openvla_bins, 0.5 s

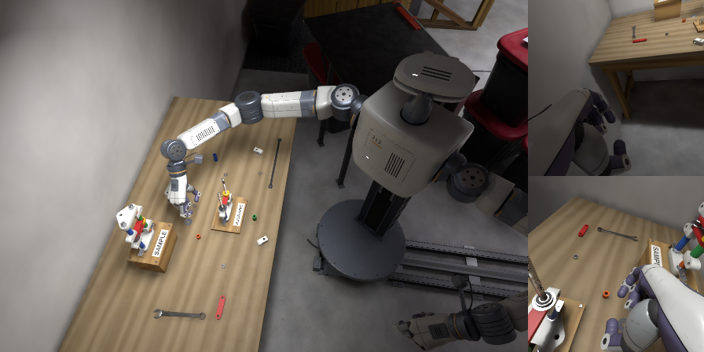R -246 113 1207, 38 59 71, -30 81 -50, 20, tips 17 23 107, 17 71 108, 7 44 74, -10 40 66, -21 39 59. L 396 400 939, -11 26 96, 94 -28 18, 16, tips 18 -26 107, 17 -68 108, 6 -44 74, -10 -40 66, -21 -39 59. Base. Camera 1157, -4 -56 -83

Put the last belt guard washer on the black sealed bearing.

97 132 145 130 165 188 52 128 128 128 128 128 128 128 128 128 128 128 128 128 128 128 128 128 128 128 128 128 40 128 128 128 128 128 128 128 128 128 128 128 128 128 128 128 128 128 128
